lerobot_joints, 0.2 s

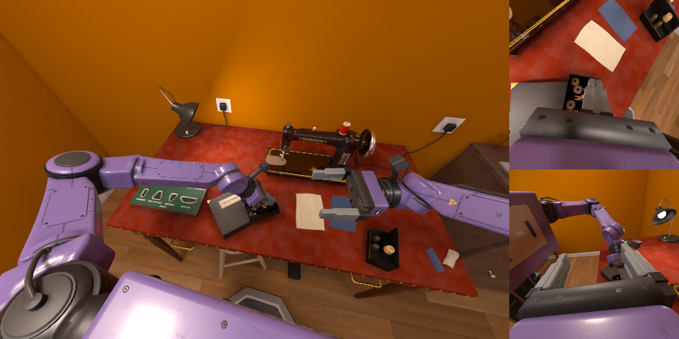R joints 137 54 26 121 49 -68 73, 382 -72 332, -21 97 -7, 98 22 1, 94. L joints 83 54 76 121 63 42 6, 454 48 118, 24 -59 -77, -83 -54 15, 0. Torso joints 734. Base. Camera 124 20 695, 61 16 -78, 26 -97 0
{"right_j1.pos": 137.4, "right_j2.pos": 53.6, "right_j3.pos": 26.2, "right_j4.pos": 120.9, "right_j5.pos": 48.7, "right_j6.pos": -67.5, "right_j7.pos": 73.1, "right_grip.pos": 100, "left_j1.pos": 83.3, "left_j2.pos": 53.5, "left_j3.pos": 75.9, "left_j4.pos": 120.6, "left_j5.pos": 63.4, "left_j6.pos": 41.6, "left_j7.pos": 5.6, "left_grip.pos": 0, "t1.pos": 734.1, "forward.pos": 0.0, "left.pos": 0.0, "turn_left.pos": 0.0}

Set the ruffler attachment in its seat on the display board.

{"right_j1.pos": 137.4, "right_j2.pos": 53.6, "right_j3.pos": 26.2, "right_j4.pos": 120.9, "right_j5.pos": 48.7, "right_j6.pos": -67.5, "right_j7.pos": 73.1, "right_grip.pos": 100, "left_j1.pos": 83.1, "left_j2.pos": 54.8, "left_j3.pos": 75.8, "left_j4.pos": 122.1, "left_j5.pos": 59.2, "left_j6.pos": 42.3, "left_j7.pos": 10.8, "left_grip.pos": 0, "t1.pos": 734.1, "forward.pos": 0.1, "left.pos": 0.0, "turn_left.pos": 0.0}
